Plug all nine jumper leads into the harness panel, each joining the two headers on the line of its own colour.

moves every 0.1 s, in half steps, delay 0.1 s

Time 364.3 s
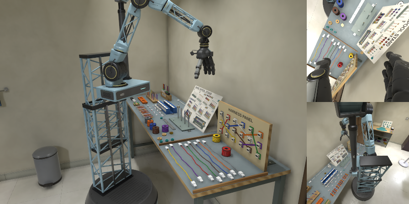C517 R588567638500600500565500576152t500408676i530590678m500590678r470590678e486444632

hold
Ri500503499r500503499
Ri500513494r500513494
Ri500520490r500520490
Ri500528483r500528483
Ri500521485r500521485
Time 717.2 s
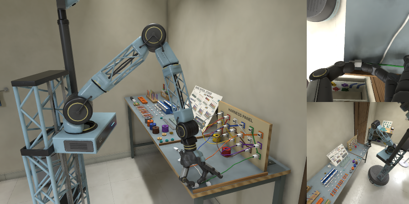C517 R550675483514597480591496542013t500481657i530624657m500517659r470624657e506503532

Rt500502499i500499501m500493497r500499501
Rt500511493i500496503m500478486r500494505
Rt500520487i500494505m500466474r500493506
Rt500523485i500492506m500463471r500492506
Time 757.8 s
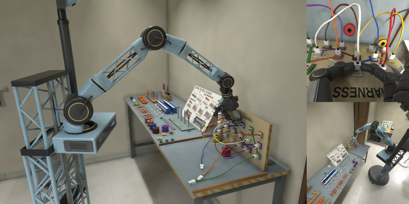C517 R618629568525596514463496593012t500480656i530626655m500515660r470627655e504504541

Rr500502498
Rt500508496m500485492r500504496
R507500502t500503499m500494498r500499500
R504500499t500499500m500499500r500498502
Rm500501500r500498502
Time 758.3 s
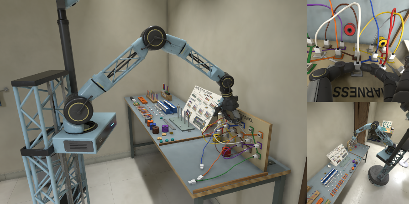C517 R618629568525596514463496593013t500480656i530626655m500516660r470627654e504504540

R499502498t500499500r500501499
R488506496500502496500t500499500r500499501
R478508493503506490500t500497500m500502499
R472506493504506488500t500496500
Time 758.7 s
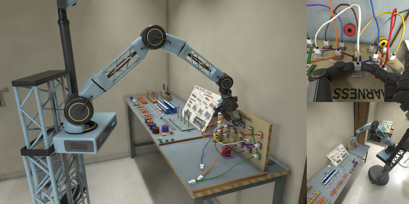C517 R617630568527595514463496593016t500478656i530626655m500518660r470627654e503503540

R474504493505506490500
R483502495504504492500t500499500m500502500r500499501
R493500498t500501501i500499501
Rr500499501
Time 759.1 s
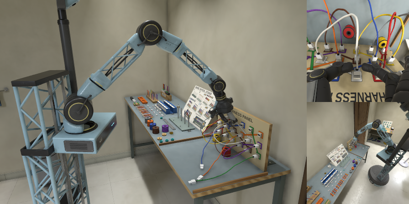C517 R613631567534593516467496594021t500476656i530626656m500520660r470626656e499497538

Rr500499501
Rt500502501m500499500r500499501
R497500499t500505501m500495500
hold
Rt500504500m500495500
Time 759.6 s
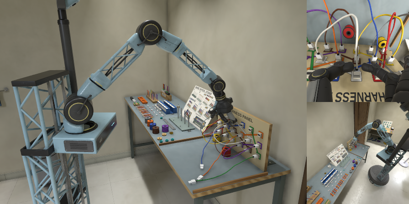C517 R613631567534593516466496594014t500480658i530625656m500517660r470625657e499497538

Rt500504500m500495500
Rm500495500
R503500501t500504500m500495500
R504500500t500504500m500495500
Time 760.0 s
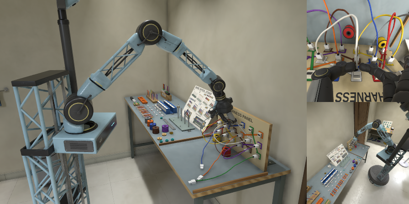C517 R613631567534593516466496594006t500483658i530625656m500512660r470625657e499497538

R507500502t500504500m500495500
R510498503t500504500m500495500
R515498505t500504497i500499501m500493496r500499501
R520498508t500514491i500495505m500478485r500496503
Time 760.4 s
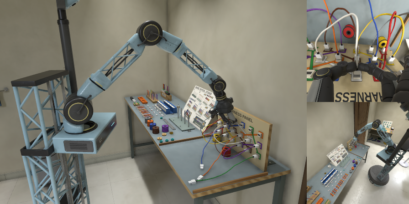C517 R614631567534593516466496594001t500485658i530625656m500509660r470625657e500498538

R522496509t500523484i500493506m500466472r500493506
R525496510t500525482i500493506m500463469r500493506
R528496511i500492506m500464470r500492506
R528496513t500523484i500492506m500464471r500492506
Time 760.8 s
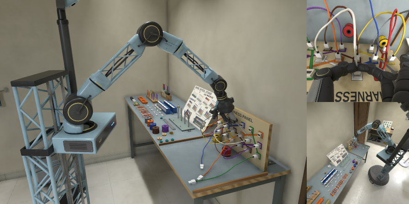C517 R615631567534593516467496594000t500488656i530617663m500508658r470618663e500499539

R525494510i500492506r500492506
Ri500492505r500492506
R527494509i500492505
Ri500492505
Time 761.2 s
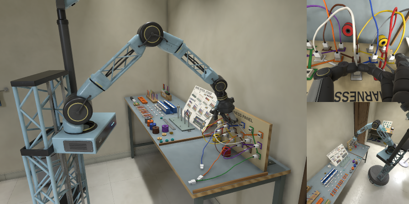C517 R615631568534593517466495594000t500488656i530608670m500508658r470615665e501499538

Ri500492504r500493504
R524494508t500522485i500495503m500465472
R515496505t500515490i500504498m500474481r500502499
R505498502t500500498i500516490m500496495r500513491
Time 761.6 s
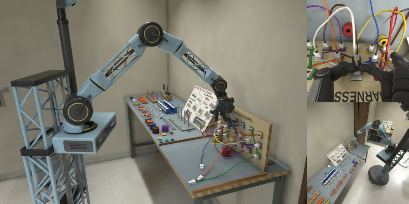C517 R615631568535592516467496594000t500488656i530602674m500508658r470607670e500499538

R500498500t500489502i500516489m500512502r500513490
R497494497t500487502i500513490m500516502
R490478495t500487503i500512490m500516503r500507494
R482464492501502502500t500494501m500508501r500506495
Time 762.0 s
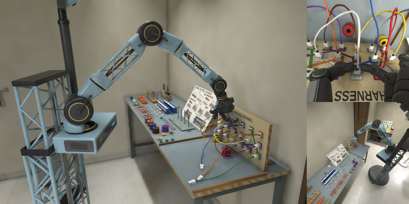C517 R615630567534592516467496594018t500478657i530617663m500519659r470615665e500498538

R470452477500522500500m500501500
R459454460500542500500t500501500r500505496
R455468453500556500500r500505496
R456488446500562500500m500499500r500505496
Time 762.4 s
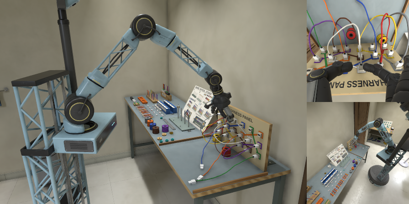C517 R607621560538592508491495600025t500475658i530624657m500523660r470620661e488489543

R460500444498566501500r500505496e453496586
R458500445498566501500e457506591
R459500447497566499500
R457500441497570499500
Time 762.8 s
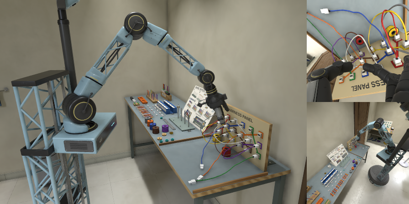C517 R598621548537592490538495593024t500475658i530624657m500523660r470624658e479489559

R452500435497576499500
R446500430497582499500
R445502427496586500500e485552591
R444502423496590500500e495562585
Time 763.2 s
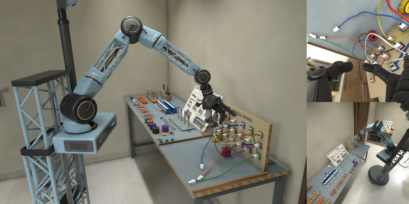C517 R587621534526592471582494557024t500475658i530624657m500523660r470625657e474495576

R442504423496592501500e509566571
R441508422496592501500e524566553
R443520421496590501500e537568537
R443534421496590501500e550572524
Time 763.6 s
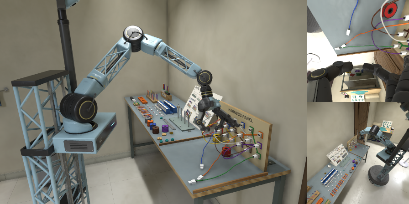C517 R574623518503592460600494495024t500475658i530624657m500523660r470625657e478507587

R442550423496588501500e562576511
R445562427498584501500e568574498
R446574430498580501500e574576486
R450586433499574503500e578576473
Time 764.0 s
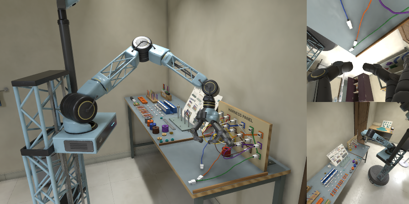C517 R562635503479591465578494437024t500475658i530624657m500523660r470625657e491523587

R454598440499566503500e575576468
R462604448500558500500e570576465
R468602459500548500500
R473588467500538500500
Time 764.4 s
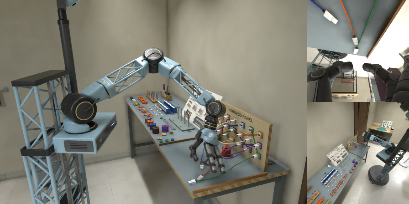C517 R553656492464590477544494410024t500475658i530624657m500523660r470625657e506539580

R481564477500526500500
R488538485499516498500
R495518493
R499504498
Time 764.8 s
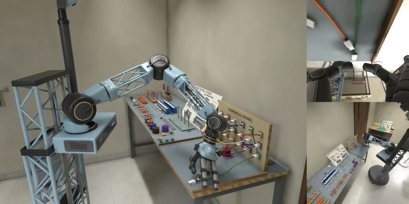C517 R550666488462590482531494405024t500475658i530624657m500523660r470625657e511545576

hold
hold
hold
R497506503
R495512508
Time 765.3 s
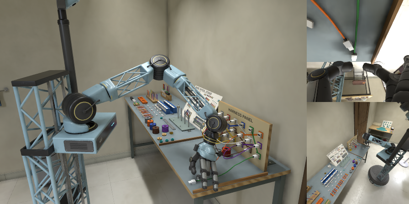C517 R550666489462591482531494405024t500475658i530624657m500523660r470625657e511545576

R493520509501502502500e501516508
R492528507e503520508
R491536505e504522505
R492536503e505522502
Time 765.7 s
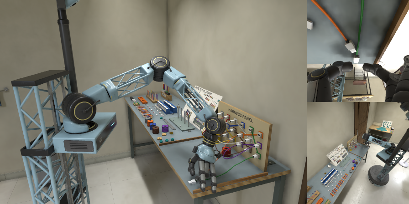C517 R549670490461590482530494405024t500475658i530624657m500523660r470625657e511548577

R494530500
R497524497
R497514499
R499510498499500498500
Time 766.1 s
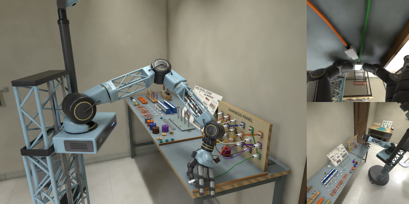C517 R548676491461590483530495405024t500476656i530624657m500523660r470625657e513551577

hold
hold
R500510496m500499500
R502512495t500503502m500495500
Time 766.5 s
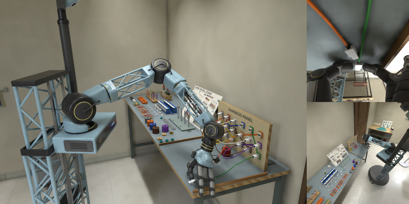C517 R548676491462591483530495405024t500476656i530624657m500523660r470625657e513550577

Rt500503502
Rm500495500
Rm500495500
Rt500502502m500495500
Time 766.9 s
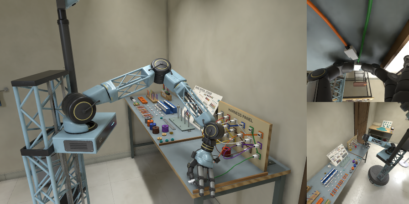C517 R548676491462591483531495405017t500477656i530624657m500518660r470625657e513550576

Rt500503502m500500501
Rt500507497i500497503m500486492r500497502
R499510496t500516492i500494505m500473481r500494505
R499504496t500523486i500493506m500464470r500493506
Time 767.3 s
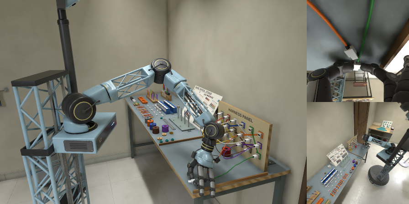C517 R548676491462591483530495405014t500478656i530624657m500515660r470624658e513550576

R500492496i500492506m500466473r500492506
R499478498t500524486i500492506m500464472r500492506
R500462500t500523487i500492506m500465474r500492506
R500454500t500520489i500492505m500468478r500492505
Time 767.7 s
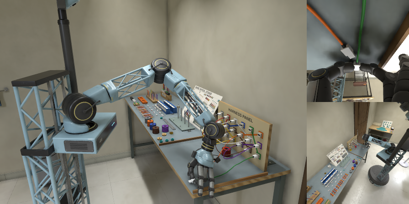C517 R548674490462591482530494405011t500480656i530614666m500514659r470613666e512548577

R500458500t500517491i500492505m500472481r500492505e489480506
R497470499t500513493i500492505m500476485r500492505
R500484500t500510495i500492505m500481489r500492505
Ri500492504r500491504
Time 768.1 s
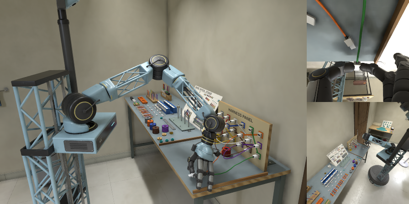C517 R548666490462591482530494405011t500479657i530604672m500514660r470604672e510544578

Ri500493504r500495503
Rt500511494i500495502r500496502
Ri500509495r500508495
Ri500523485r500521486
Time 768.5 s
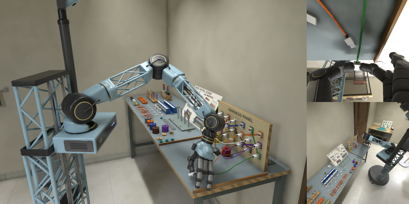C517 R548666490462591482530494405011t500479657i530597676m500514660r470597676e510544578

Ri500524485r500523484
Ri500520485r500519486
Rr500512491
hold
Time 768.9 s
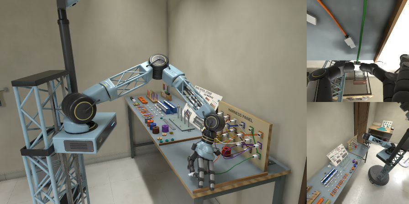C517 R548666490462591482530494405011t500479657i530621660m500514660r470619661e510544578

hold
hold
hold
hold
R505482502500496500500
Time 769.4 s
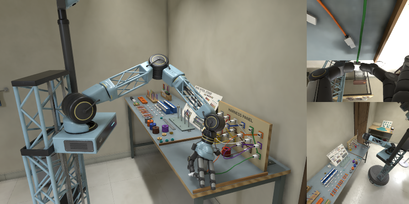C517 R548666490462591482530494405011t500479657i530626656m500514660r470626656e510544578

R512462504500490500500
R524434508500480500500
R534416511501470502500e469454514
R545406517501456502500e460448519
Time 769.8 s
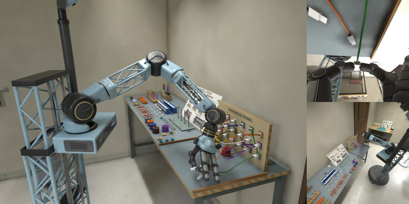C517 R553653492464591477543494410011t500479657i530626656m500514660r470626656e505536579

R551410522500442500500e455446523
R557422526500430500500e451444523
R557436528498424501500e451446518
R558448530498420501500e451444512
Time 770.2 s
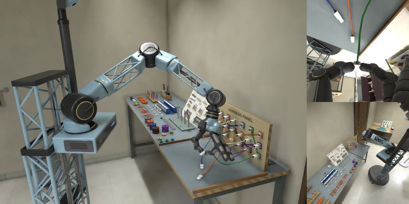C517 R565637496479591464580495440011t500479657i530626656m500514660r470626656e495524583

R559454532500420500500e452440503
R557458534500420500500e455438493
R556464537500418500500e460434483
R558470540499418498500
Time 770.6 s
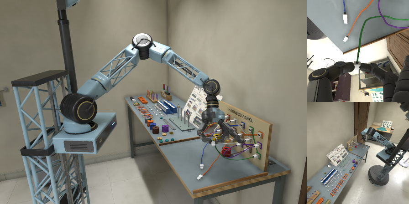C517 R577628503502591458600496496011t500479657i530626656m500514660r470626656e486511582

R558474542499418498500
R556478543500418500500
R555480544502420499500
R551484541502424499500
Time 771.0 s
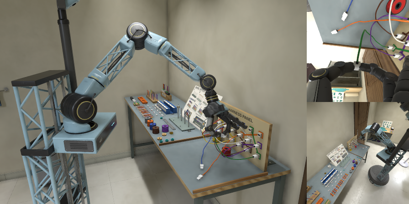C517 R590623513526591466585496553011t500479657i530626656m500514660r470626656e482497570

R550486537502428499500e503448409
R544490533502434499500
R536492529502440499500
R532494524502444499500e513474410
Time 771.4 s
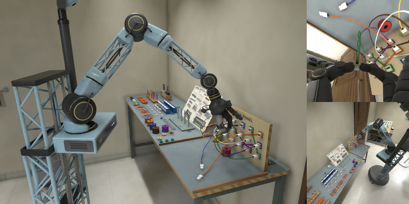C517 R600620521538591482549496587011t500479657i530626656m500514660r470626656e483488552

R531498520503444501500e518486423
R528502517503446503500e521494430
R527502516503446501500e523498436
R528502517503446501500e526504433
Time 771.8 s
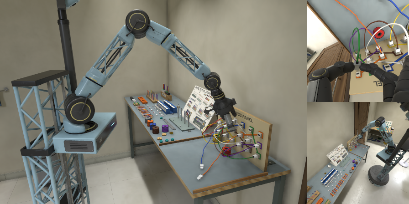C517 R605620525541591496516497599011t500479657i530626656m500514660r470626656e486486541

R530508519501446502500e532510426
R532510518501446502500e536516425
R541520519503452501500e545530438
R555532522503462501500e559548457
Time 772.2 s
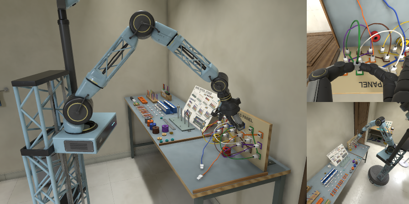C517 R612621529539592512476498597011t500479657i530626656m500514660r470626656e492488528

R557536522501476502500e555550475
R544528516e540540492
R522514509e521522499
R510508503e508510499
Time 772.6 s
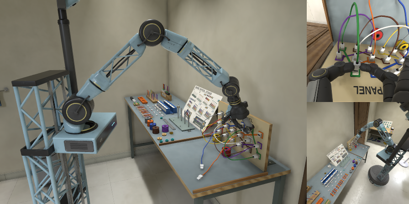C517 R622628533535592517462497593011t500479657i530626656m500514660r470626656e502498523

Re502502499
hold
hold
hold
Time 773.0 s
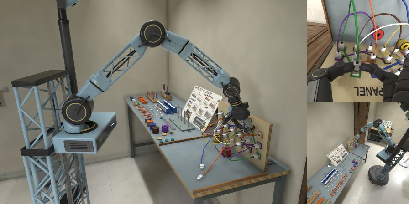C517 R623628534536592517463497593011t500479657i530626656m500514660r470626656e503499523

R500500500
R503500503502500499500
R508498505
R510500505
R510502505
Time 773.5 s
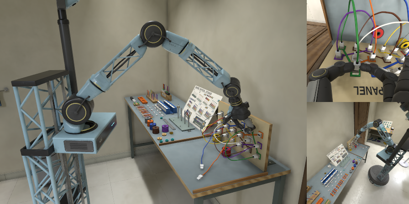C517 R625628534536592518463496593011t500479657i530626656m500514660r470626656e504500523

R510504503499500498500
R510502503
R510502503
R510502503
